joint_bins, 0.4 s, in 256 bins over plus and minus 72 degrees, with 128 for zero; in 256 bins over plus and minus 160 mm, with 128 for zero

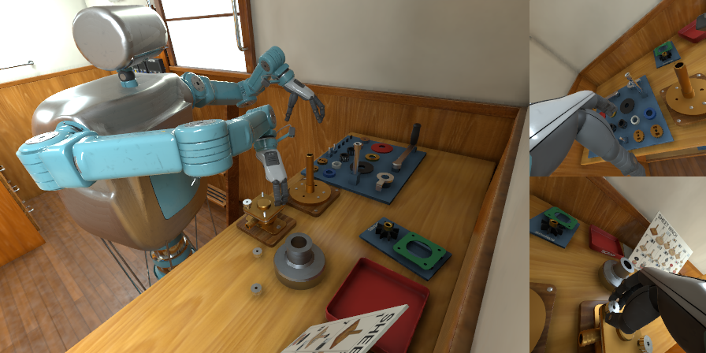R joints 102 -9 -101 86 -101 112 -25, 437 25 938, 0 0 -100, 46 -89 0, 15, tips 14 30 124, 24 61 126, 5 58 125. L joints 36 67 -1 130 65 -96 37, 440 357 1041, 0 0 -100, -100 0 0, 96, tips 15 12 123, 21 -106 124, 4 -106 125. Torso joints 276. Base. Camera 630 -548 1397, -31 78 -54, 95 31 -9

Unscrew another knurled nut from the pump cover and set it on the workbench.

134 152 123 169 94 93 66 0 128 128 128 128 128 128 128 128 128 128 128 128 128 128 128 128 255 128 128 128 128 128 128 128 128 128 128 128 128 128
